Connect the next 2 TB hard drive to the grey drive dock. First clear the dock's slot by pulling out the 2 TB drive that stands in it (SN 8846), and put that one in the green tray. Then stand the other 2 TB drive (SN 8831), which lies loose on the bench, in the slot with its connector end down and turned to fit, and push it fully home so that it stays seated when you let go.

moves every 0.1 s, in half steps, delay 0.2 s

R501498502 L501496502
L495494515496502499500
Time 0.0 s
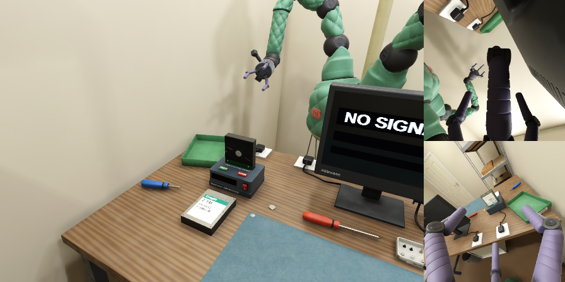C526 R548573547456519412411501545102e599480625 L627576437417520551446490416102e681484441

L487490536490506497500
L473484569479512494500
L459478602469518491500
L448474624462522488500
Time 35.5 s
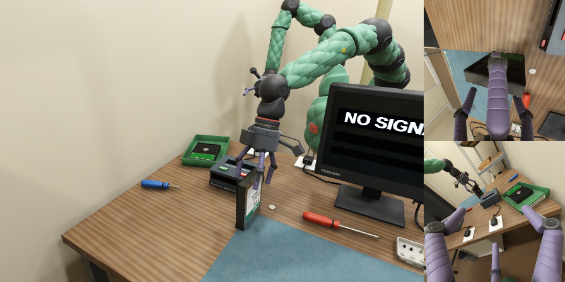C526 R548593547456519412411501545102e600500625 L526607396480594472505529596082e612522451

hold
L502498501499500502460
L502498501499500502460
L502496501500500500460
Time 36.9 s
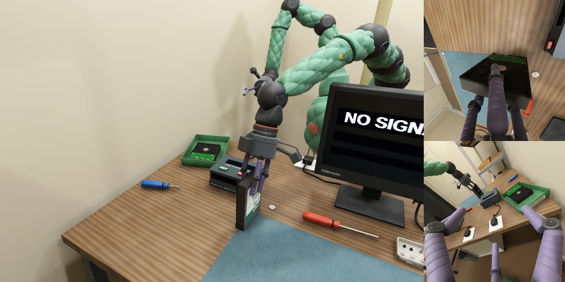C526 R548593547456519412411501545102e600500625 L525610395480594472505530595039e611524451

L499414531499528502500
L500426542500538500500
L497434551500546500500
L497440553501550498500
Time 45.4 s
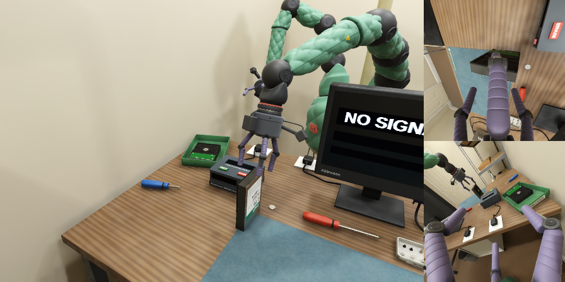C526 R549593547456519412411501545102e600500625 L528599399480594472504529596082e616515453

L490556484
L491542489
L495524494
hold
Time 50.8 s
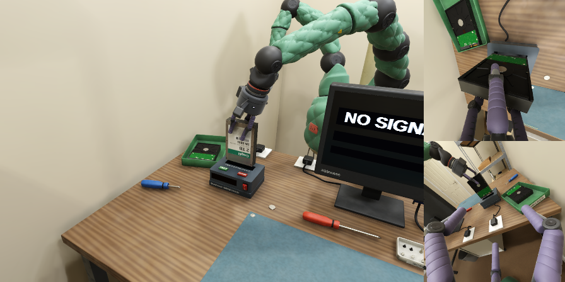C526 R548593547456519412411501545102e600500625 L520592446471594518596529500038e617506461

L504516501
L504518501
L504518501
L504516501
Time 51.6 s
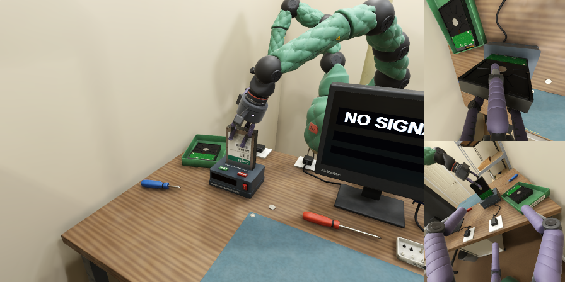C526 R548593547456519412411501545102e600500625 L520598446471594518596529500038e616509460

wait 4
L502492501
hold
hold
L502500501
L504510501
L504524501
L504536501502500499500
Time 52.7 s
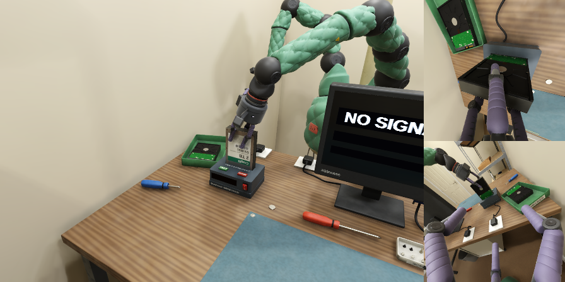C526 R548593547456519412411501545102e600500625 L520599445471594518596529500038e616509460

L502538501
L502534501
L502528501
L505532504
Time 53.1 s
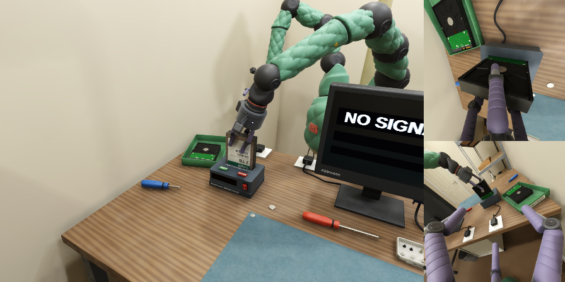C526 R548593547456519412411501545102e600500625 L520603446471594518596529500038e614512459

L505538504498500499500
L505542504
hold
hold
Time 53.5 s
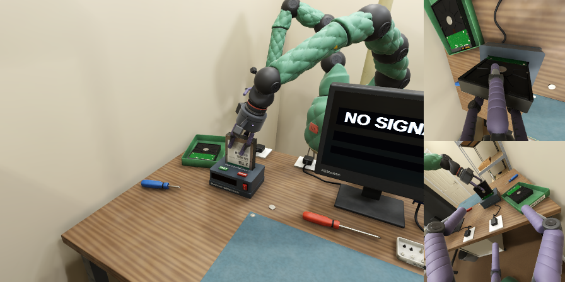C526 R549592547456519412411501545102e600500625 L520605445471594519595530501038e614513458

hold
hold
L505524504
L505512504
L505500504
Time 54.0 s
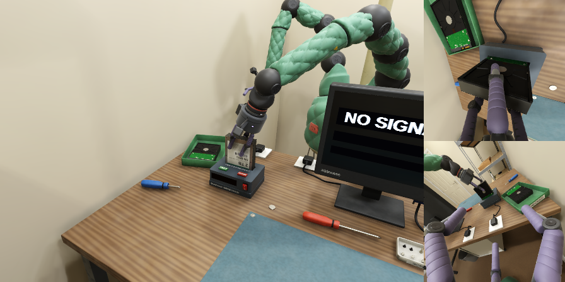C526 R549593547456519412411501545102e599500625 L520606445470593519595531501039e614513458

L508490502
L508488502
hold
hold
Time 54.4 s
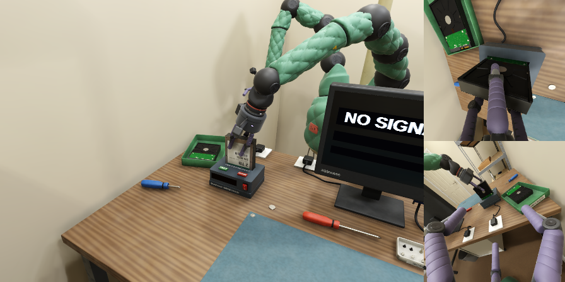C526 R548593547456519412411501545102e599500625 L520606445471594518596529501039e614513459

R504496501
hold
hold
L502492501500500500538
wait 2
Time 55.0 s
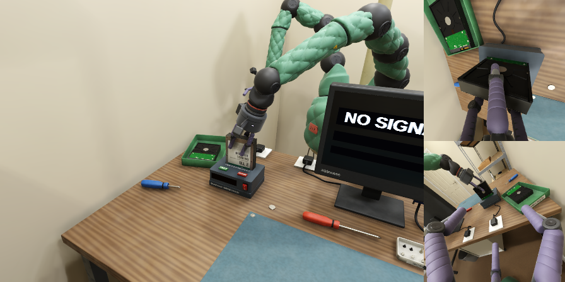C526 R548593547456519412411501545102e600500625 L520606446471594518596529501038e614512459

hold
hold
hold
hold
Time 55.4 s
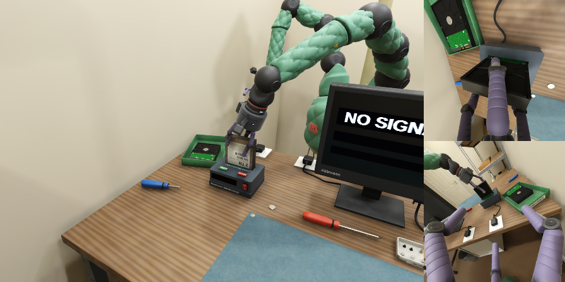C526 R549593547456519412411501545102e600500625 L520605445471594518596530501072e615511459

hold
L504492501
L504480499
L507460498
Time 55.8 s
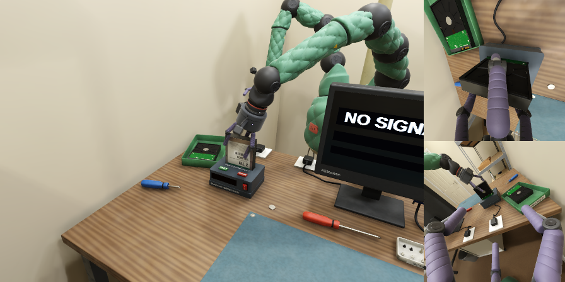C526 R549593547456519412411501545102e600500625 L520605446471594518596529501077e614512459

L510436495
L513420500498500501504
L513408506493500504500
L512406522487500509515
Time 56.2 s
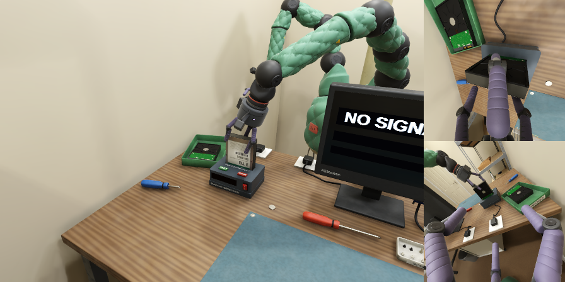C526 R548593547456519412411501545102e600500625 L521599445471594518596529501077e616510459

L509404540477500514500
L506414550475500515509
L503428547476500516500
L502450536482500511500
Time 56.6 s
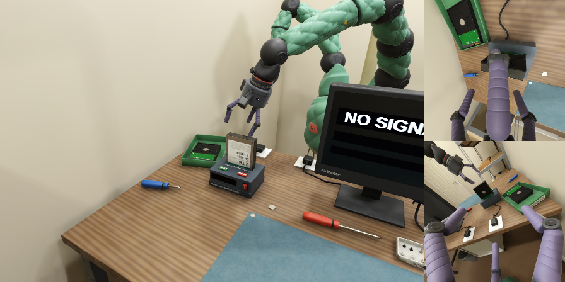C526 R548593547456519412410501545102e600500625 L522586448467594511594534498093e622501463

hold
L502486509
hold
hold
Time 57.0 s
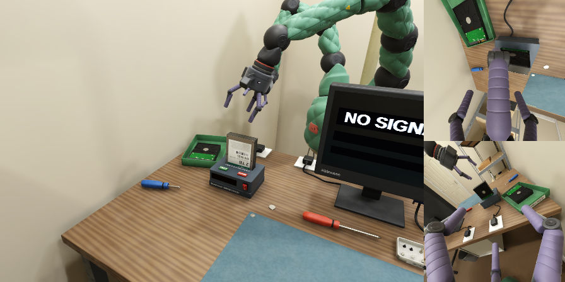C526 R549593547456519412410501545102e600500625 L522578453462592502592539495097e627494468

hold
hold
hold
hold
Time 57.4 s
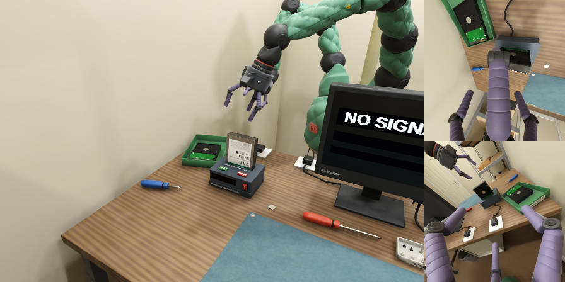C526 R548593547456519412411501545102e600500625 L522578454461592502592539495097e628493468

hold
hold
hold
hold
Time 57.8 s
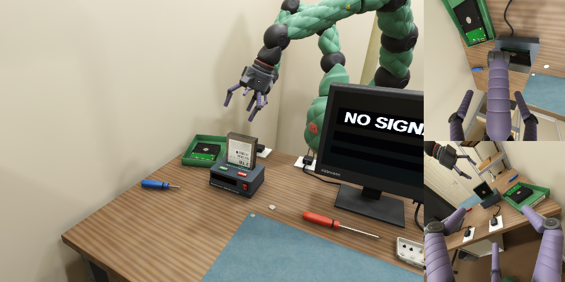C526 R548593547456519412411501545102e600500625 L522578454461592502592539495097e628493468

hold
hold
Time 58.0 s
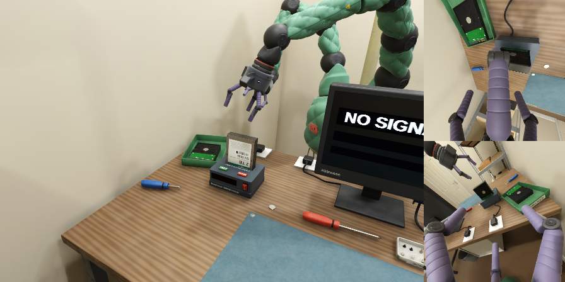C526 R548593547456519412411501545102e600500625 L522578454461592502592539495097e628493468

hold
hold
hold
hold
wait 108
done
